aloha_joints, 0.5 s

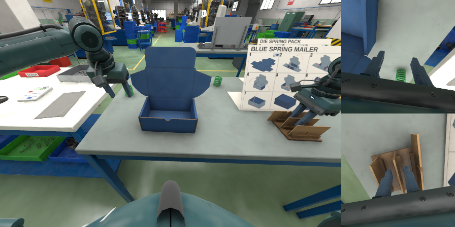R joints 125 75 -123 86 -81 91 -77, 437 -494 52, 0 1 -100, 100 -6 0, 26. L joints 109 46 -92 100 93 -88 55, 508 198 129, 28 -3 -96, 1 100 -3, 58. Torso joints 245. Base. Head 0 40. Camera 114 0 362, 76 0 -65, 0 -100 0
[1.907, 0.801, -1.604, 1.750, 1.631, -1.542, 0.952, 0.53, 2.180, 1.301, -2.143, 1.500, -1.409, 1.595, -1.352, 0.23, 0.245, 0.000, 0.000, 0.000, 0.000, 0.703]

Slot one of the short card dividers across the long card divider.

[1.907, 0.801, -1.604, 1.750, 1.631, -1.542, 0.952, 0.53, 2.181, 1.301, -2.142, 1.500, -1.408, 1.598, -1.352, 0.01, 0.245, 0.000, 0.000, 0.000, 0.001, 0.703]
